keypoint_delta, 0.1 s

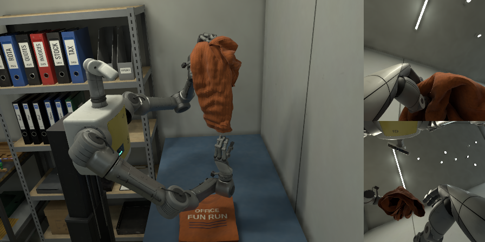R 160 638 1213, 39 -79 48, -49 -62 -61, 82, tips 11 2 134, 25 100 136, 6 100 135, -11 101 131. L 120 216 1326, 46 -4 -89, 1 100 -4, 5, tips 16 -33 135, 25 -54 136, 8 -54 137, -12 -52 132. Base. Camera 1077, -3 40 92, 100 7 0

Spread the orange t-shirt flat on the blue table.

R506483502489491504487494488t500499500i500500500m500500500r500500500 L500500500499495500499504500t506454478i493524488m497516491r500507497
